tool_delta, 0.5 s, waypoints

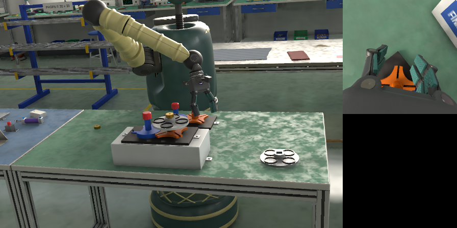R 88 641 1764, 15 91 -40, -94 0 -34, 70. Base. Camera 721, -3 34 94, 100 9 0

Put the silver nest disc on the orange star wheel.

R676453579499505502500 B500500500
